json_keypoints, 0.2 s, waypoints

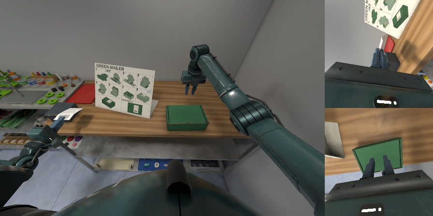R 622 -89 195, 10 1 -100, 14 -99 0, 25. L 404 528 144, 100 10 -1, -1 1 -100, 0. Base. Head 6 44. Camera 111 9 555, 72 8 -69, 10 -99 0
{"right": {"points": [610.5, -90.6, 314.3, 619.2, -67.0, 194.9, 625.4, -111.3, 194.9]}, "left": {"points": [284.8, 516.1, 144.8, 404.1, 527.7, 133.5, 404.4, 527.4, 153.5]}, "base": [0.0, 0.0, 0.000], "head": [0.105, 0.768]}

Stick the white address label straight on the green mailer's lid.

{"right": {"points": [610.5, -90.6, 314.2, 619.3, -67.0, 194.8, 625.5, -111.3, 194.8]}, "left": {"points": [292.6, 462.4, 145.7, 411.8, 473.9, 133.2, 412.2, 473.7, 153.7]}, "base": [0.0, -0.2, 0.000]}
